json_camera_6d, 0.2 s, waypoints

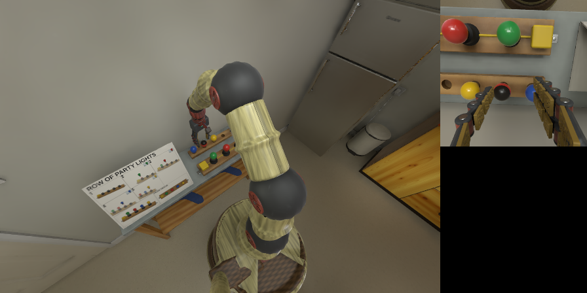R -107 -39 944, 0 56 83, -76 54 -36, 64. Camera 923, 0 -56 -83
{"arm": {"position": [-0.107, -0.039, 0.944], "rotation": [0.653, 0.628, -0.423, -0.757, 0.544, -0.362], "gripper": 0.064}}

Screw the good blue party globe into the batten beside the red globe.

{"arm": {"position": [-0.129, -0.039, 0.945], "rotation": [0.926, 0.315, -0.210, -0.378, 0.770, -0.514], "gripper": 0.064}}
